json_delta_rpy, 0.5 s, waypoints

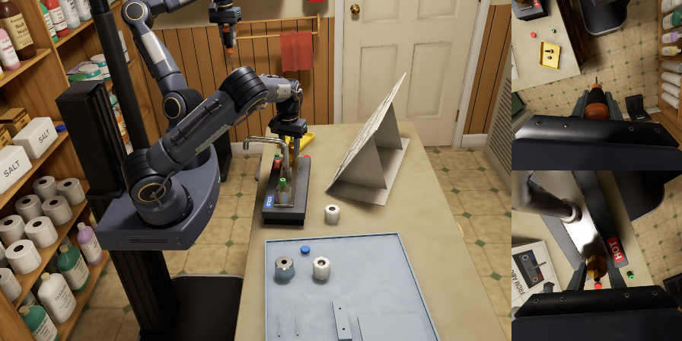R 413 145 107, -1 -1 -100, -92 40 0, 38. L 189 490 381, 0 -1 -100, -94 34 -1, 29. Base. Camera 489 -1052 867, -14 81 -57, 99 10 -10

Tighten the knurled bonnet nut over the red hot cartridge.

{"right": {"position": {"x": 1.9, "y": 2.9, "z": -0.8}, "rotation": {"roll": 0.3, "pitch": -0.3, "yaw": -67.7}, "grip": 0.00}, "left": {"position": {"x": 0.3, "y": 0.7, "z": 0.0}, "grip": 0.00}}
